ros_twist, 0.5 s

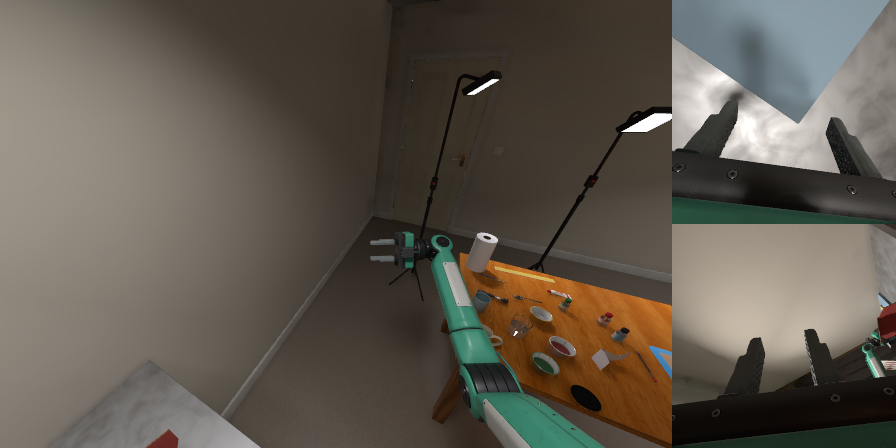R 695 -192 1303, 7 100 -1, -43 3 -90, 40. L 53 734 948, 21 24 -95, 98 -9 19, 87. Base. Camera 142 -9 1751, 85 -9 -52, -11 -99 0

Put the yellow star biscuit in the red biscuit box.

right_twist: {linear: {x: 0.000, y: 0.002, z: 0.000}, angular: {x: 0.00, y: 0.00, z: 0.00}}
right_gripper: {position: 0.040}
left_twist: {linear: {x: 0.057, y: 0.230, z: -0.029}, angular: {x: -0.02, y: 0.18, z: 0.31}}
left_gripper: {position: 0.090}
cmd_vel: {linear: {x: 0.000, y: 0.000}, angular: {z: 0.000}}
